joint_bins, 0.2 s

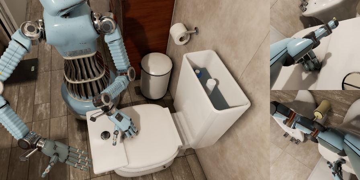R joints 86 59 -104 72 -128 -45 26, 721 -80 151, 37 69 62, 29 55 -78, 108, tips 123 35 39, 29 204 87, 4 218 91, -19 206 87, -43 176 76. L joints 43 19 -21 106 -14 -107 73, 599 167 42, -15 -14 -98, -66 -72 20, 0, tips 112 -93 55, 24 -103 126, 6 -111 125, -11 -116 122, -30 -152 106. Torso joints 86. Camera 1095 116 1083, -59 14 -80, 23 97 1

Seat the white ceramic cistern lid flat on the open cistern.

133 141 125 141 125 126 133 255 128 128 128 128 128 128 128 128 128 126 128 129 128 128 128 133 129 131 133 130 121 123 1 128 128 128 128 128 128 128 128 128 128 128 128 128 128 128 128
